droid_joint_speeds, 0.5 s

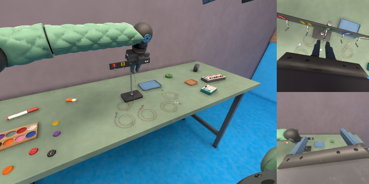R joints 31 77 34 133 -109 88 20, 496 -540 1376, 98 -6 -21, 0 -97 26, 110. L joints 107 -3 -90 83 -96 89 87, 736 -330 1060, 39 0 -92, 0 -100 0, 18. Torso joints 538. Camera 140 -49 1320, 76 -39 -52, -46 -89 0

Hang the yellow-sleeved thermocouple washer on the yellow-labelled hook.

[0.00, 0.00, 0.00, 0.00, 0.00, 0.00, 0.00, 0.00, -0.04, -0.16, -0.02, -0.08, -0.09, -0.12, -0.15, 0.73, 0.000]
